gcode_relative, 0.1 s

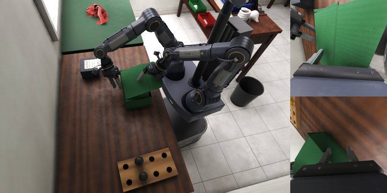R 503 -72 71, -18 52 -83, 44 -71 -54, 51. L 339 -14 119, 51 -9 -85, -84 14 -52, 100. Camera 636 579 944, -25 -50 -83, -92 38 5

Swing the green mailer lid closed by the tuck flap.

T1 G91 G1 X-1.8 Y1.1 Z-0.2
T2 G91 G1 X3.5 Y-0.4 Z5.9 A-0.1 B-0.6 C0.0 S100.3
